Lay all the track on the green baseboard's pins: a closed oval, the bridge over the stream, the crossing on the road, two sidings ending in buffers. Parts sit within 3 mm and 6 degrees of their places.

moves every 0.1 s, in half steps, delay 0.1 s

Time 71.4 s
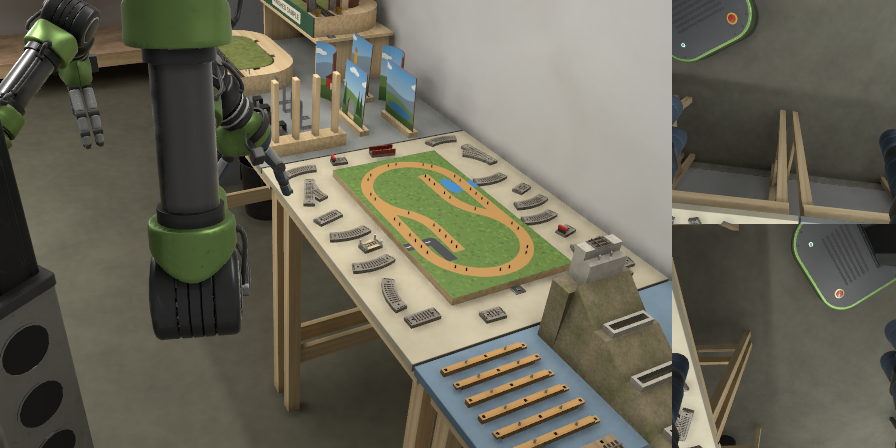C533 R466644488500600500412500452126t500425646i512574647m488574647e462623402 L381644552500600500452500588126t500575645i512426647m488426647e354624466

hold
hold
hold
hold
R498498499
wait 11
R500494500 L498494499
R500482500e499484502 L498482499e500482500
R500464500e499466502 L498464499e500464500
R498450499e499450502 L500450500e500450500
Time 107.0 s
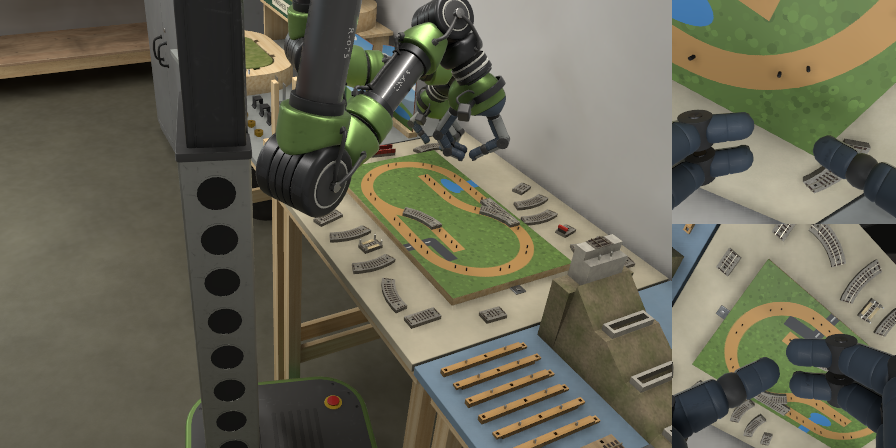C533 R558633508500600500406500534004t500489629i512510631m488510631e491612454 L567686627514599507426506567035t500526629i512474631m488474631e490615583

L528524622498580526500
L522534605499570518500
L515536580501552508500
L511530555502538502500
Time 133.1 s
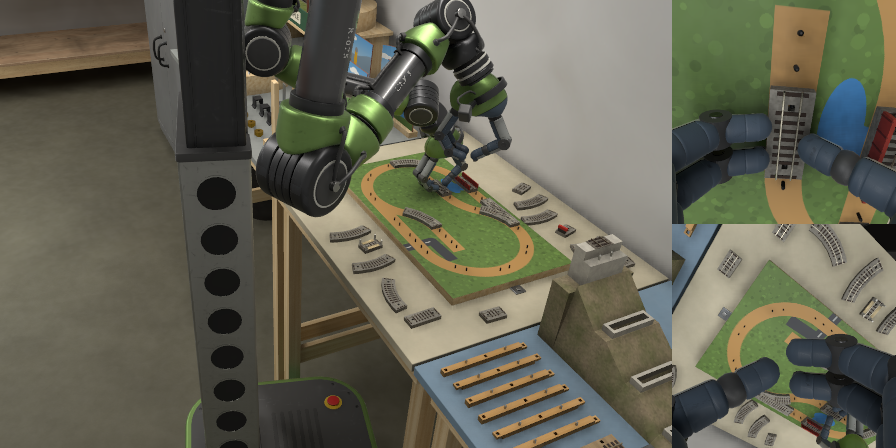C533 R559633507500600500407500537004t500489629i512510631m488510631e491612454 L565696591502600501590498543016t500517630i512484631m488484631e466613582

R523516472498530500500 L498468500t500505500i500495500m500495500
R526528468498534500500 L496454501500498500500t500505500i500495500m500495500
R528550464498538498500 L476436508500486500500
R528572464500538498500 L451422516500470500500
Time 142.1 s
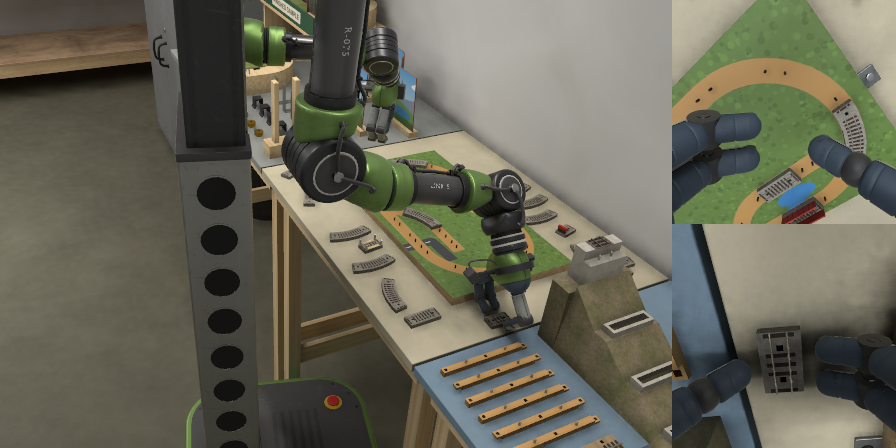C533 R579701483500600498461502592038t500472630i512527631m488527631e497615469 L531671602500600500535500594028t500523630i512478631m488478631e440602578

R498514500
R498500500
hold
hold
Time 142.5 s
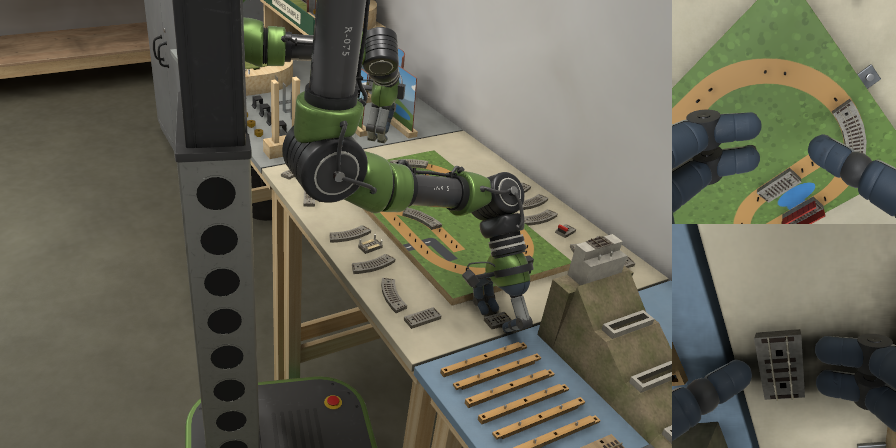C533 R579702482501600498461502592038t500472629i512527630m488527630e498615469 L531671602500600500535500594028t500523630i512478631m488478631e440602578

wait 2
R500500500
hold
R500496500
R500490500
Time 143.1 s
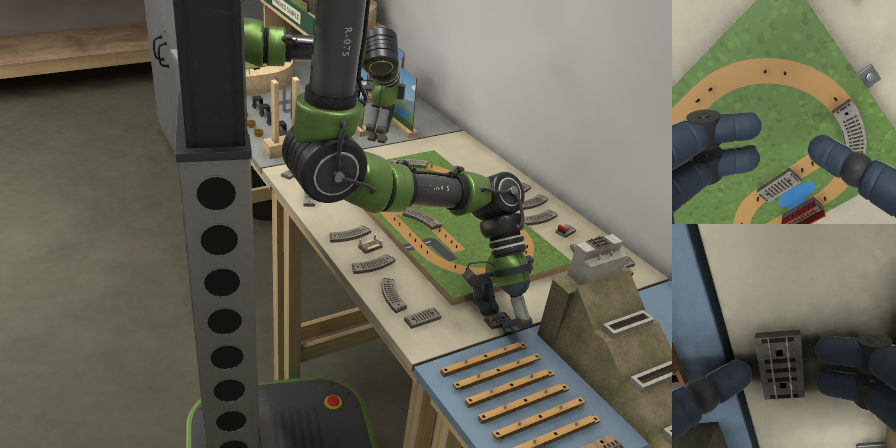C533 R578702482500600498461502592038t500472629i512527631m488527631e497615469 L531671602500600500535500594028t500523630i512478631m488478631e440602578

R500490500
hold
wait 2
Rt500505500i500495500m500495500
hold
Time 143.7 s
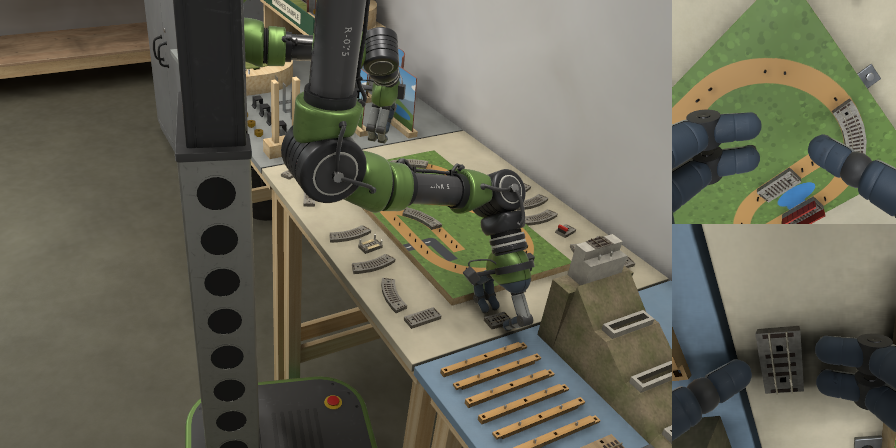C533 R579701483500600498461502592038t500472630i512527631m488527631e497615469 L531671602500600500535500594028t500523630i512478631m488478631e440602578

Rt500505500i500495500m500495500
Rt500505500i500495500m500495500
Rt500505500i500495500m500495500
Rt500505500i500495500m500495500
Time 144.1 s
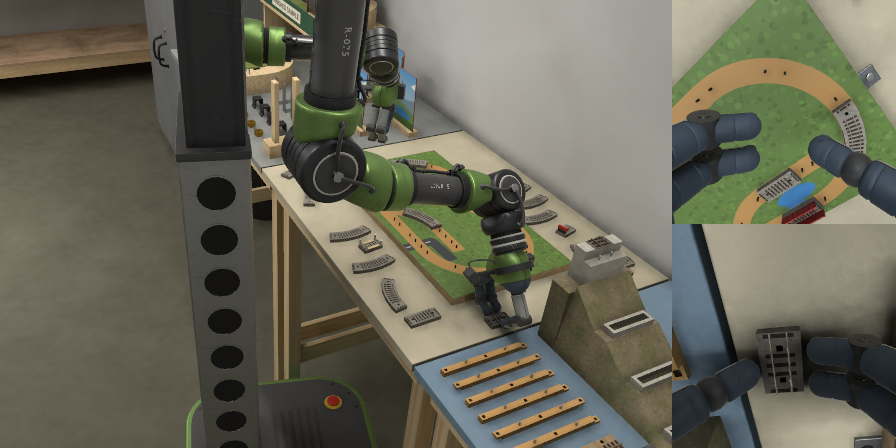C533 R579701483500600498461502592027t500477629i512521631m488521631e497615469 L531671602500600500535500594028t500523630i512478631m488478631e440602578

Rt500505500i500495500m500495500
Rt500505500i500495500m500495500
Rt500501500i500499500m500499500
Rt500502499i500498499m500498499
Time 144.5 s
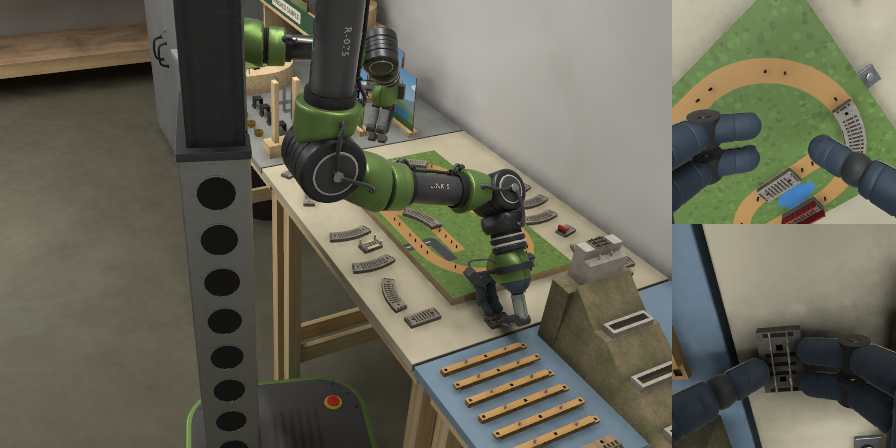C533 R579701483500600498461502592016t500483629i512516631m488516631e497615469 L531671602500600500535500594028t500523630i512478631m488478631e440602578

R498498500t500503497i500497498m500497498
R498492500t500506497i500495498m500495498
R498480500
R500466500t500507497i500495498m500495498
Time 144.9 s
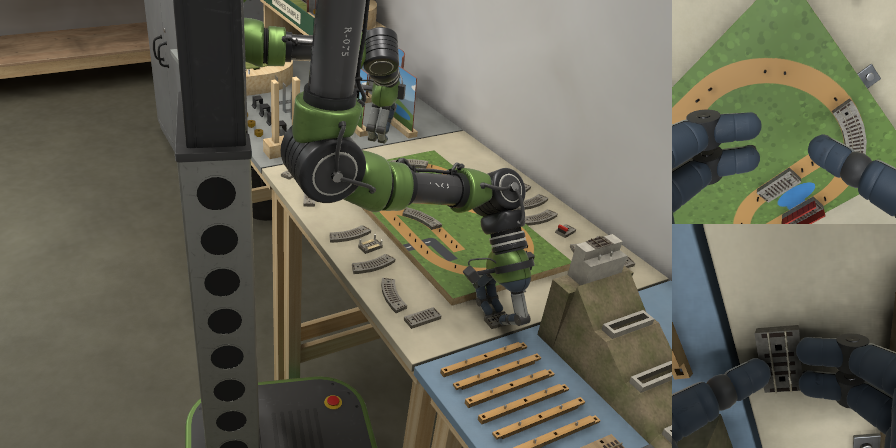C533 R578700483500600498461502592016t500483629i512516631m488516631e497615469 L531671602500600500535500594028t500523630i512478631m488478631e440602578

R497454504500496500500
R495446517500488500500i500494497m500494497
R490446537500474500500
R482458558500456500500
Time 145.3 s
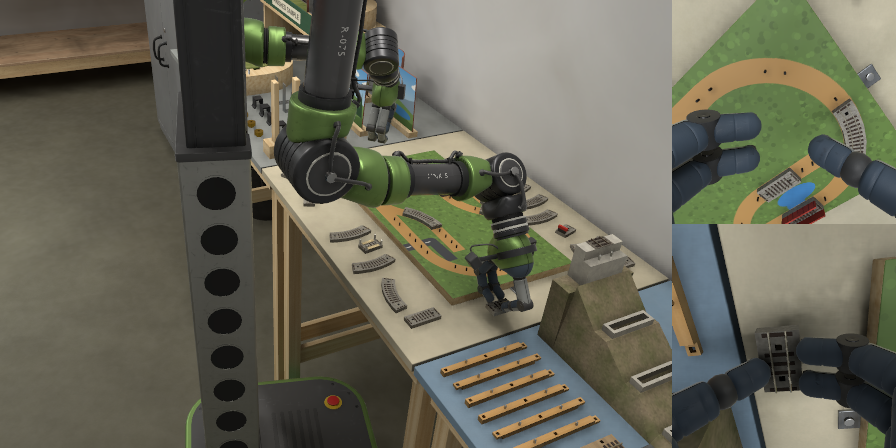C533 R578692484500600498457502590016t500483629i512516631m488516631e494614468 L531671602500600500535500594028t500523630i512478631m488478631e440602578

R476472579502440500500
R471486597502426500500
R469494608502418500500
R468500614502414500500
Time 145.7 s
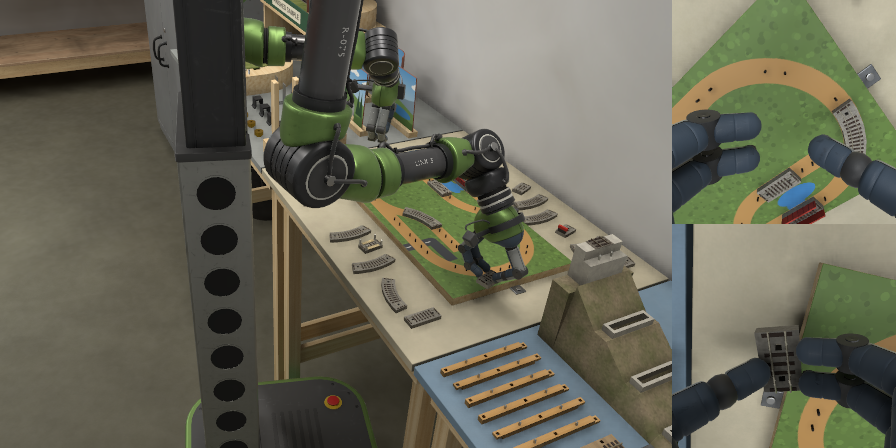C533 R575687496501600499432502573016t500483629i512516631m488516631e492614463 L531671602500600500535500594028t500523630i512478631m488478631e440602578

R468500618502412500500
R466500618502412500500
R466500618502412498500
R468504616502412498500
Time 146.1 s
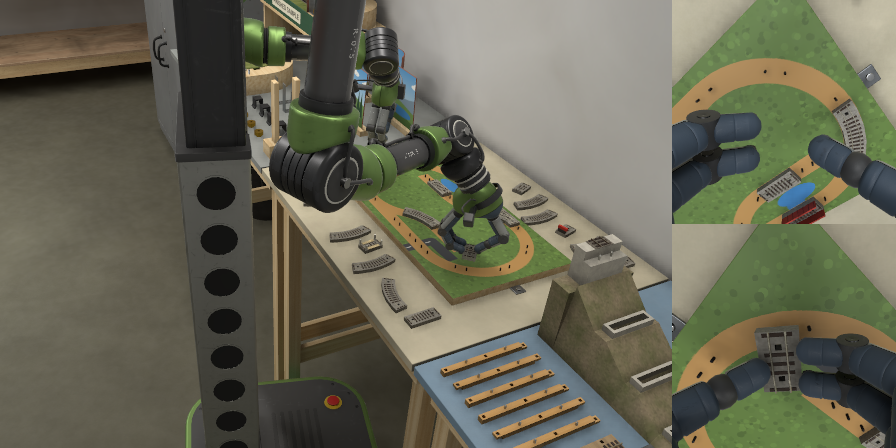C533 R568687518501600499403502523016t500483629i512516631m488516631e495614460 L531671602500600500535500594028t500523630i512478631m488478631e440602578

R469508612502416498500
R473516601502424500500
R478522583502438500500
R483524562502454500500
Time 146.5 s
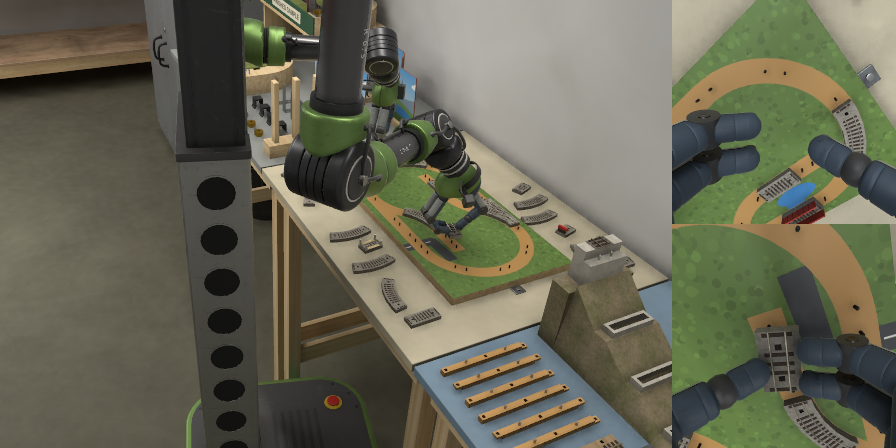C533 R563689537502600500403502475016t500483629i512516631m488516631e499614461 L531671602500600500535500594028t500523630i512478631m488478631e440602578

R489520543502468500500
hold
hold
hold
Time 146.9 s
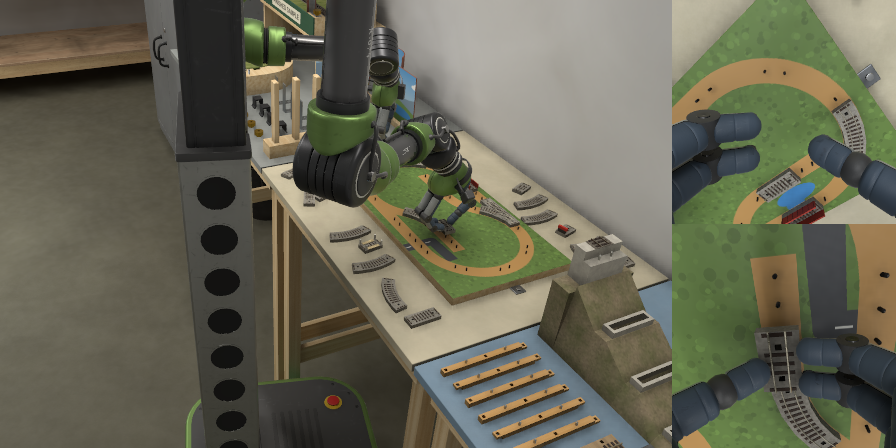C533 R561692544502600500409502458016t500483629i512516631m488516631e502615464 L531671602500600500535500594028t500523630i512478631m488478631e440602578

hold
hold
R498506500
R496512499
R496514499
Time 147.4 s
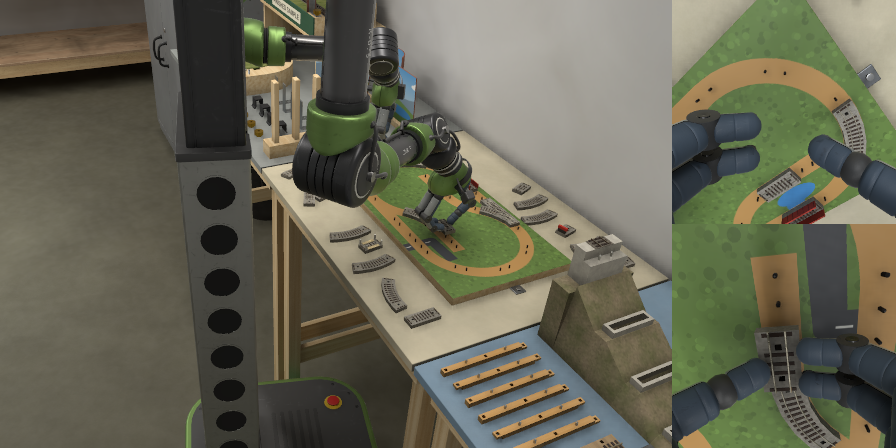C533 R561692544502600501410502457016t500483629i512516631m488516631e502615464 L531671602500600500535500594028t500523630i512478631m488478631e440602578

R498512500
R500510500
R500510500
R500508500
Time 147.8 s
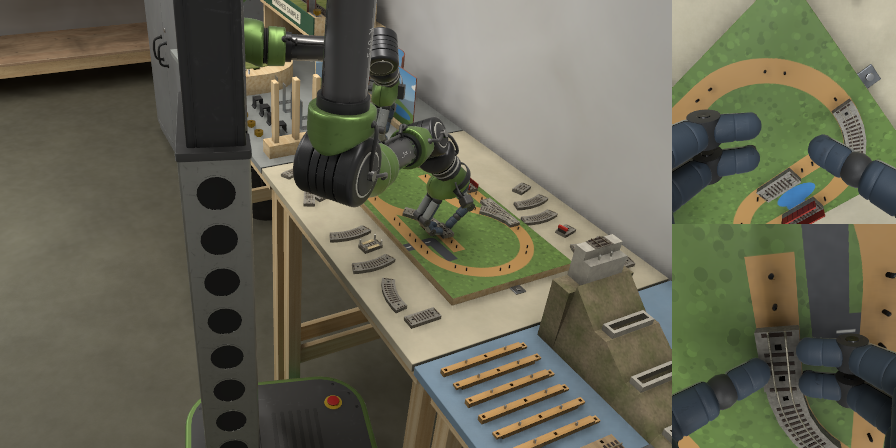C533 R561695544502600501410502457016t500483629i512516631m488516631e502615465 L531671602500600500535500594028t500523630i512478631m488478631e440602578

R498508500
hold
hold
hold
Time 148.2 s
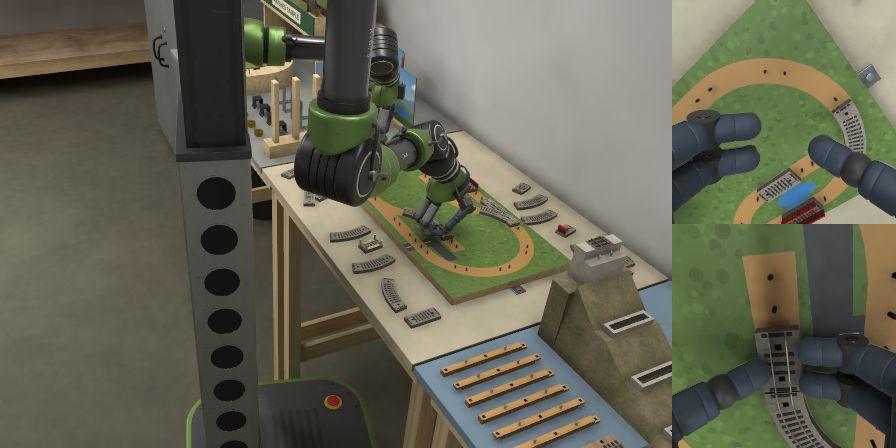C533 R561696545502600501410502457016t500483629i512516631m488516631e503615465 L531671602500600500535500594028t500523630i512478631m488478631e440602578

Rt500504498i500497499m500497499 L506444501
R500498500t500501500i500499500m500499500 L514392502
R500492500t500498500i500502500m500502500 L524360504
R500482500t500497500i500503500m500503500 L532372505
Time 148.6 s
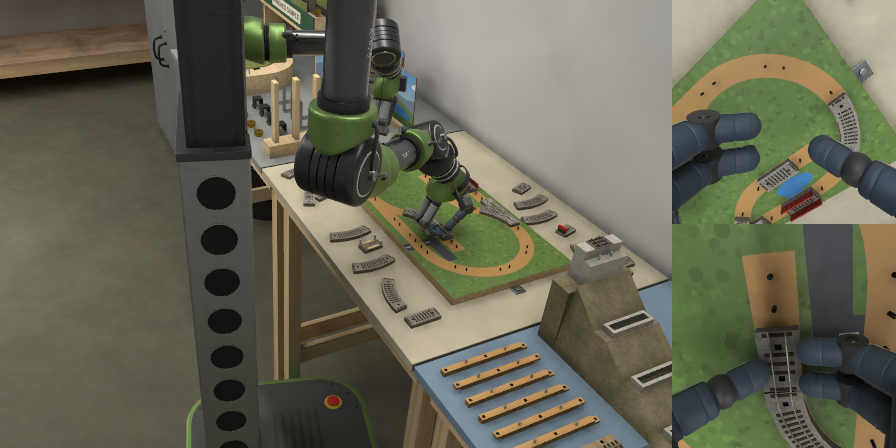C533 R561696545502600501410502457016t500483629i512516631m488516631e503615465 L532663602500600500535500594028t500523630i512478631m488478631e440602578

R500468498t500495500i500505500m500505500 L535394506
R502454498t500492500i500509500m500509500 L536416504
R516430499500508500500 L528442503
R535408498500520500500 L520462503
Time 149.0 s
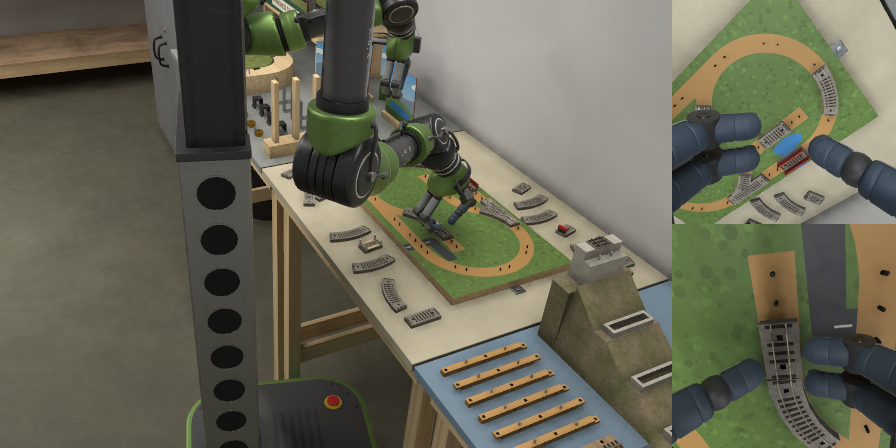C533 R561691545502600501410502457025t500478630i512521631m488521631e502615464 L538643604500600500535500594028t500523630i512478631m488478631e448606578

R563396497500538500500 L510480502
R590396497500554500500
R614404497500570500500 L500498500
R631412496500580502500
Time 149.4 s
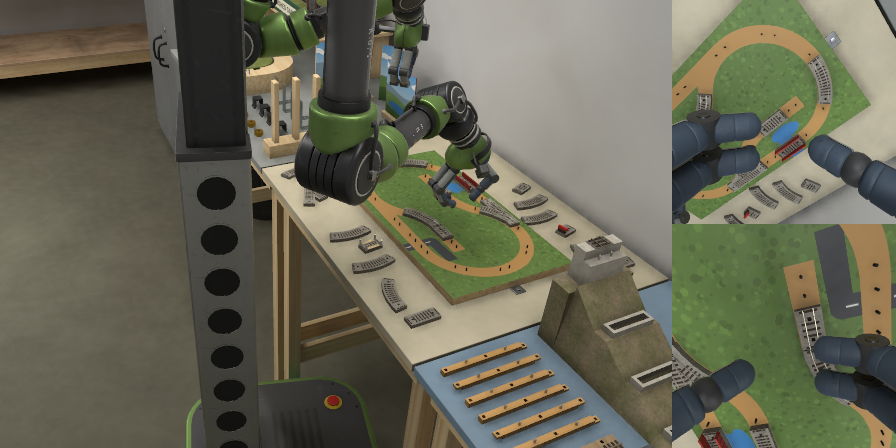C533 R570675544502600501403502475035t500474630i512526631m488526631e504615468 L540638604500600500535500594028t500523630i512478631m488478631e453608578

R641420494498584502500
R645426493498586500500
R645434493498586500500
R645440495498586500500
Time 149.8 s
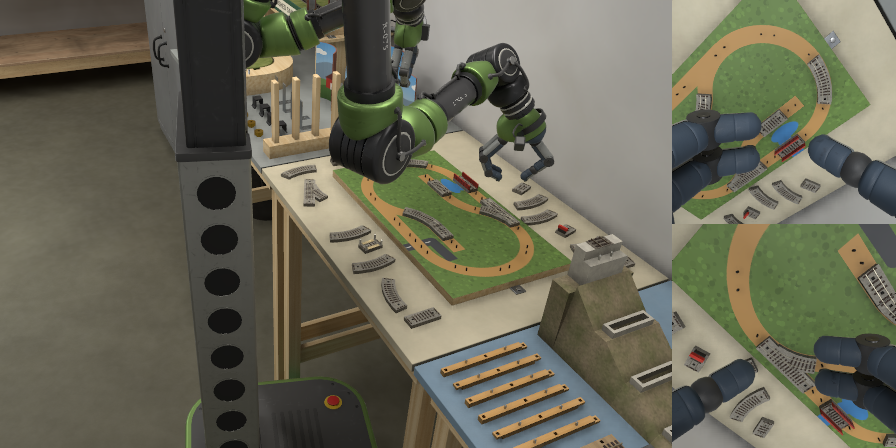C533 R591662544501600501401501517035t500474630i512526631m488526631e518614484 L540638604500600500535500594028t500523630i512478631m488478631e453608578

R643448494498586500500
R639456493498584498500
R627464493498576498500
R609470494498566498500
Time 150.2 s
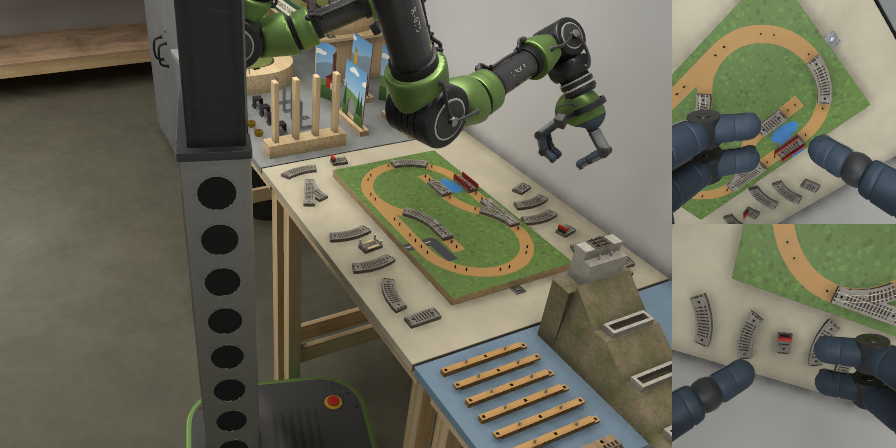C533 R619652543501600499428501569035t500474630i512526631m488526631e540605500 L541638604500600500535500594028t500523630i512478631m488478631e453608578

R582478496498550498500
R556484495500536498500
R529490497500520500500
hold
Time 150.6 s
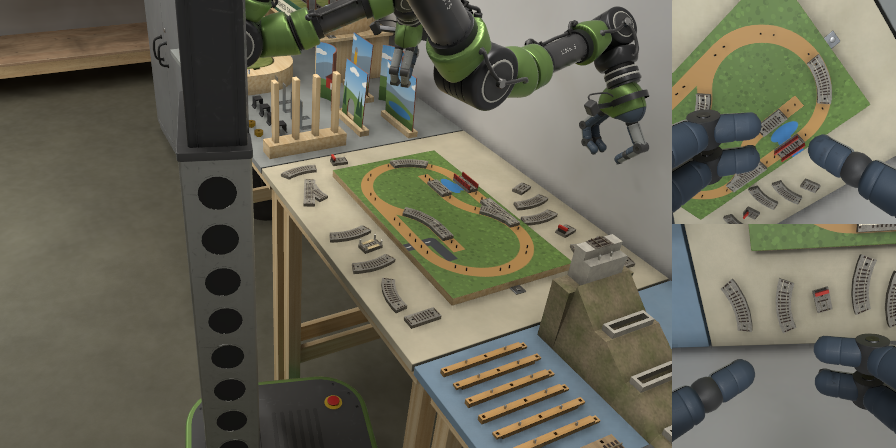C533 R636648542501600498455502589035t500474630i512526631m488526631e557593509 L541638604500600500535500594028t500523630i512478631m488478631e452608578

hold
R496500497
hold
hold
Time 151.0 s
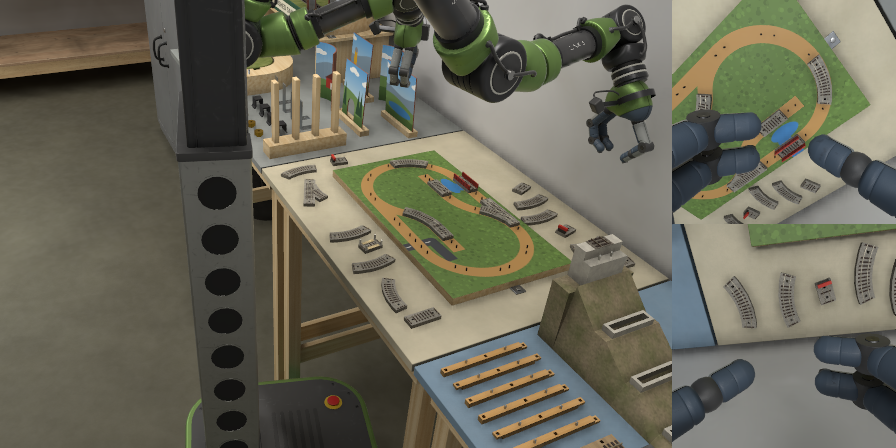C533 R638647542501600498459502591035t500474630i512526631m488526631e559591509 L540638604500600500535500594028t500523630i512478631m488478631e452608578

hold
hold
R496498497 L499498496
hold
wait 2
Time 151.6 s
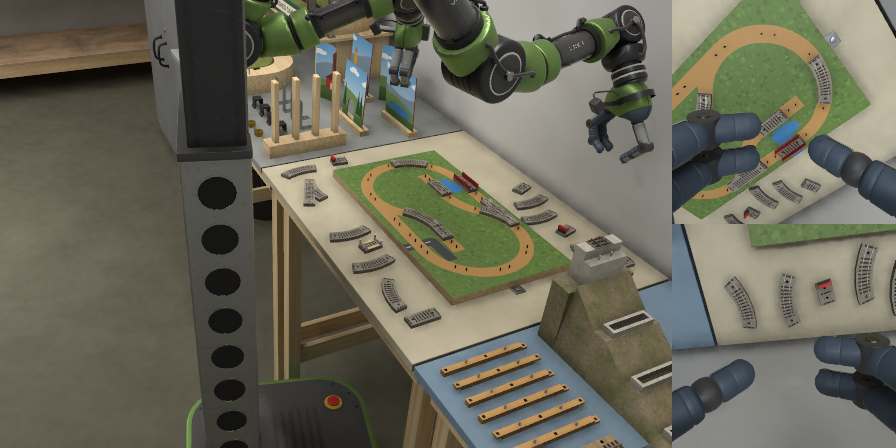C533 R637647542501600498458502591035t500474630i512526631m488526631e559592509 L541638604500600500535500594028t500523630i512478631m488478631e452608578

B500500501
B500500509
B499500524
B498501541
B497501555
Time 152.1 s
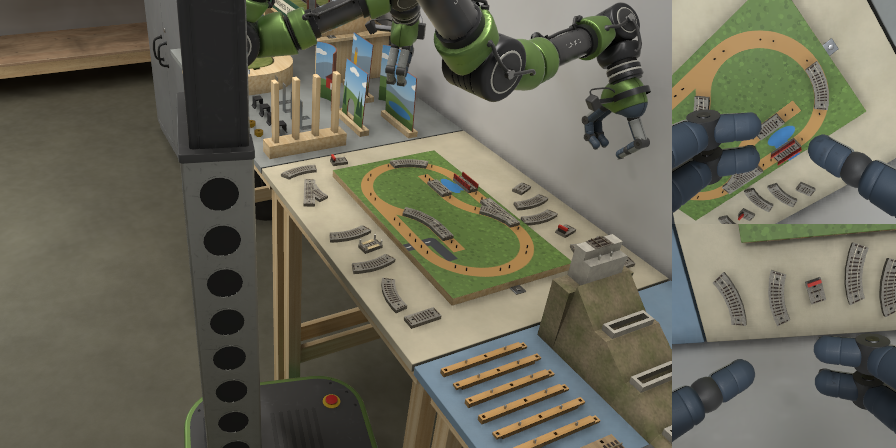C533 R637647548501600498454502589035t500474630i512526631m488526631e559592512 L537638606500600500530500595028t500523630i512478631m488478631e451608578

B497501565
B497501571
B497501571
B497501567
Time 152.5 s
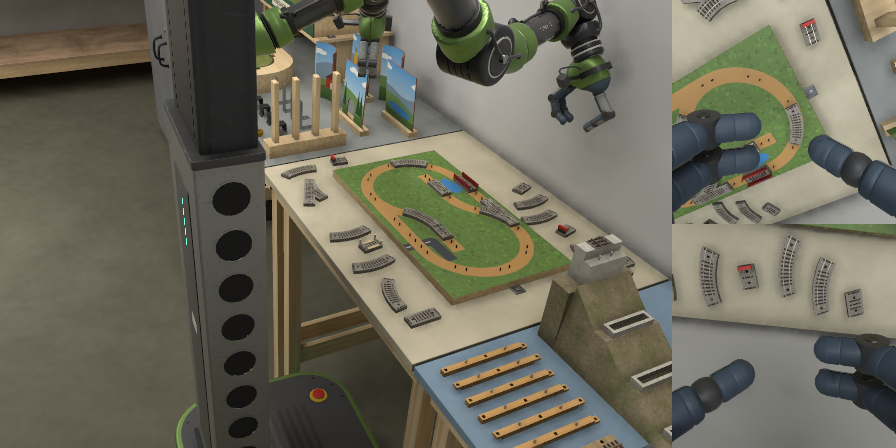C533 R627647578501600498439502579035t500474630i512526631m488526631e559592526 L519638616500600500512500599028t500523630i512478631m488478631e440608572

B498501558
B498501545
B499501529
hold
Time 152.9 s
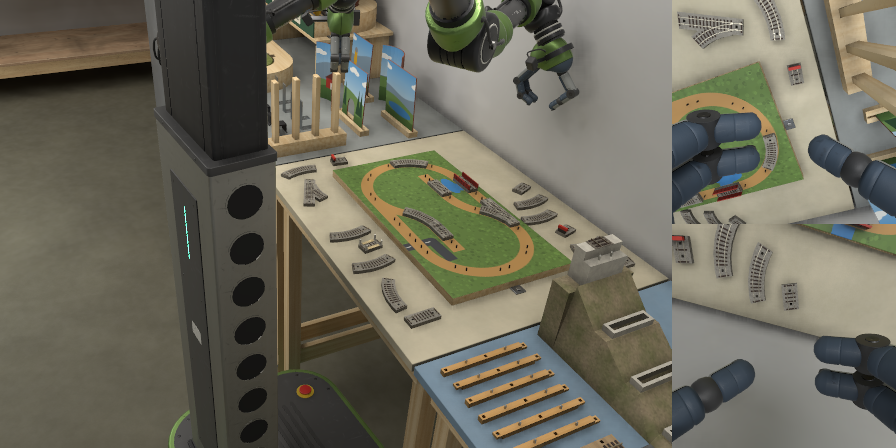C533 R617647599502600498428502569035t500474630i512526631m488526631e556592540 L505638621500600500498500600028t500523630i512478631m488478631e432608565

hold
hold
hold
hold
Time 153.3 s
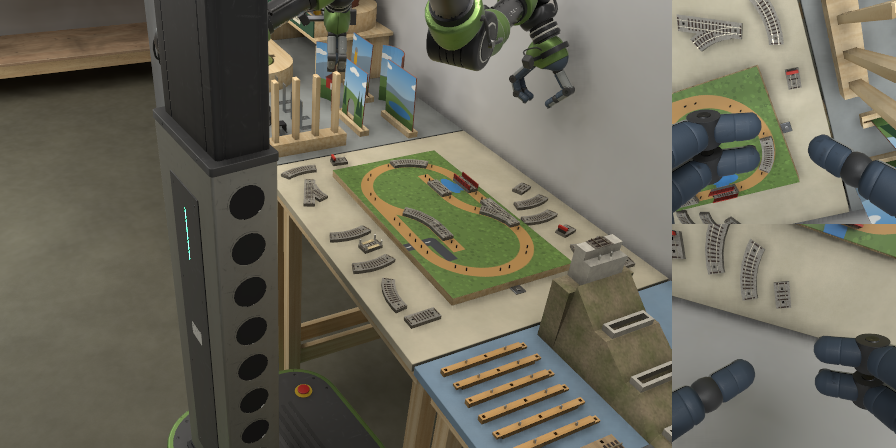C533 R616647602501600498426502568035t500474630i512526631m488526631e556592542 L503638622500600500496500600028t500523630i512478631m488478631e431608565

hold
hold
R499502497 L498502499
R499514497e502512501 L499514497e502516501
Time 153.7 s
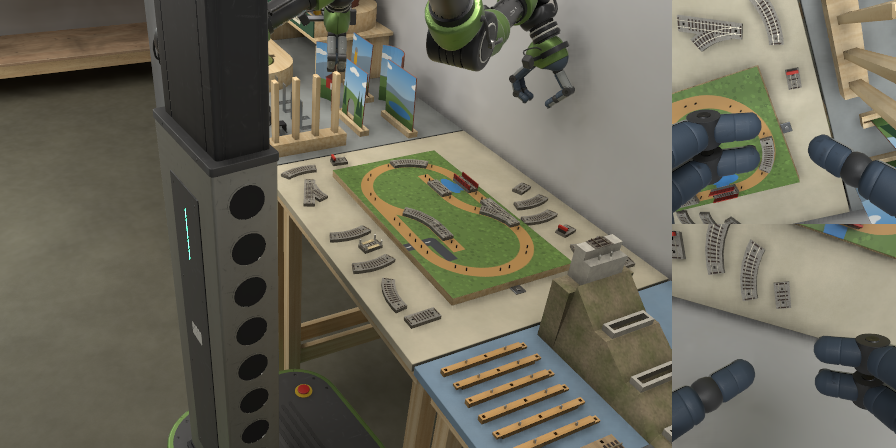C533 R616647602501600499426502568035t500474630i512526631m488526631e556592542 L502638622500600500496500600028t500523630i512478631m488478631e431608564

R499528497e502528501 L499528497e502532501
R499546497e502544501 L499546497e502546501
R499556497e502548501 L499558497e500550500
R499560497e502550501 L499560497e498550499
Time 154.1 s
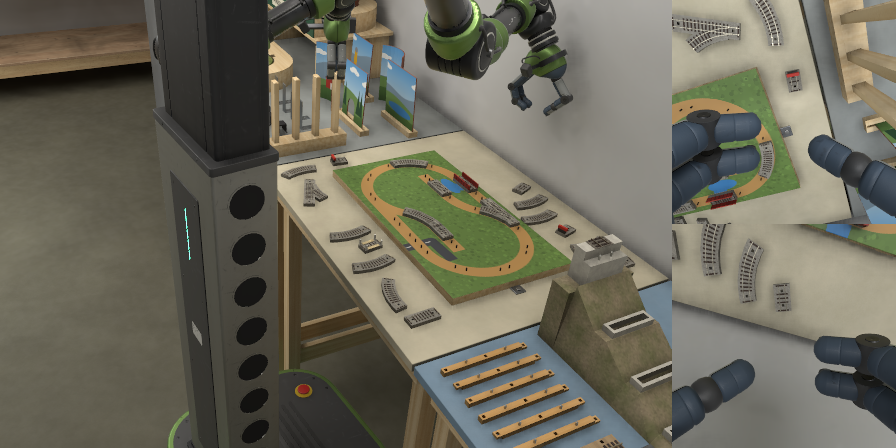C533 R616652602501600499426502568035t500474630i512526631m488526631e556596542 L503643622500600500496500600028t500523630i512478631m488478631e431612564

R498554499e502550501 L499556497e500550500
R498550499e502550501 L498550499e502552501
R498548499e502550501 L499548497e502552501
R499548497e502550501 L499548497e502552501
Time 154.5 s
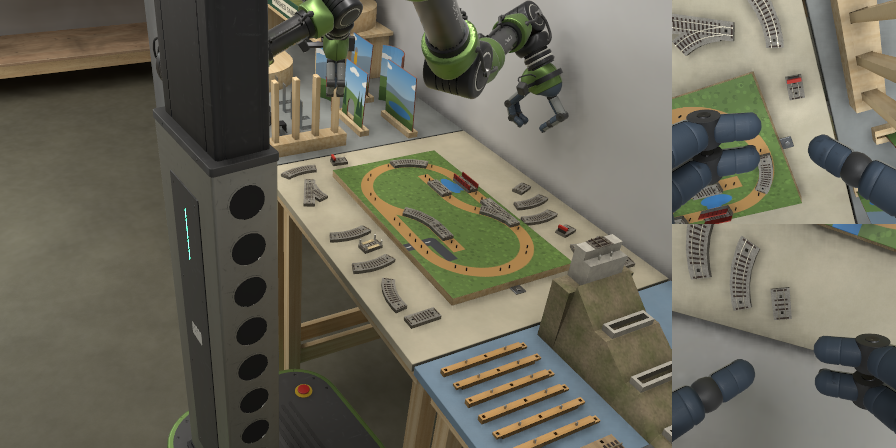C533 R616662602501600498426502568035t500474630i512526631m488526631e556605542 L503653622500600500496500600028t500523630i512478631m488478631e430621564

R499550497e502550501 L499550497e502552501
R499550497e502550501 L498550499e502552501
R499548497e502550501 L498550499e502552501
R499548497e502550501 L499548497e502552501
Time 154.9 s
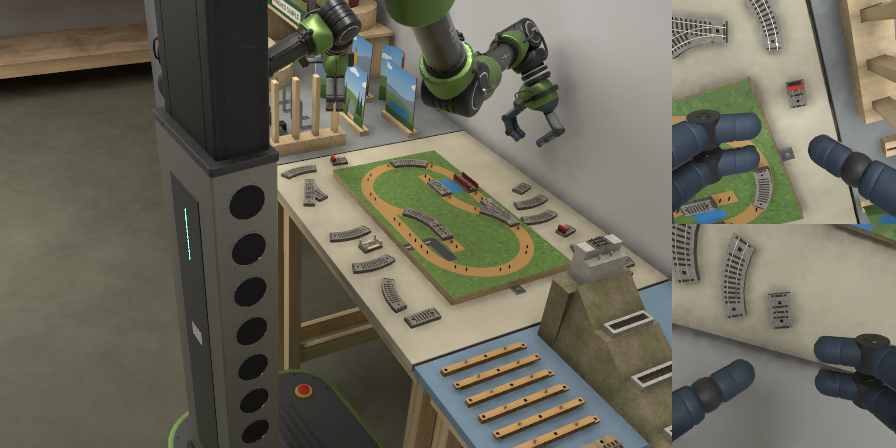C533 R616672602501600498426502568035t500474630i512526631m488526631e556614542 L503663622500600500496500600028t500523630i512478631m488478631e430630564

R499544497e502550501 L499544497e503552502
R499536497e502550501 L499536497e505554503
R498520499e502534501 L499522497e505538503
hold
